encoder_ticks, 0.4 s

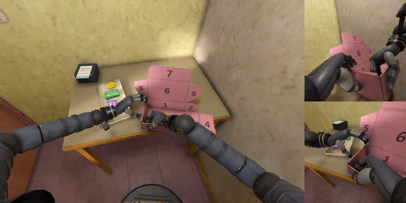R joints 20 24 -52 109 29 -54 53, 433 45 840, -18 54 -83, 96 27 -4, 0, tips 17 41 124, 21 55 125, 6 53 125, -13 48 121, -27 51 109. L joints 40 46 -79 84 22 34 56, 515 71 876, 15 -83 -53, -59 36 -73, 61, tips 13 -7 124, 21 -83 126, 4 -83 125, -13 -83 122, -27 -85 109. Torso joints 739. Base. Head 3 52. Camera 125 5 1442, 61 4 -79, 6 -100 0
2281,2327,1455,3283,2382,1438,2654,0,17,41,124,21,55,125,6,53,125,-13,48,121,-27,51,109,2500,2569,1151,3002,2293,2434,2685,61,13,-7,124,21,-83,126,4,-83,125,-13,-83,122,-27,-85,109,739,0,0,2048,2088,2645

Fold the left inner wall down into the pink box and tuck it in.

2283,2327,1454,3280,2391,1441,2651,1,18,73,106,20,40,118,5,42,120,-12,47,121,-27,51,109,2381,2567,1272,3058,2437,2333,2650,58,18,-12,125,21,-85,126,4,-85,125,-13,-86,122,-27,-86,109,739,0,0,2048,2087,2645
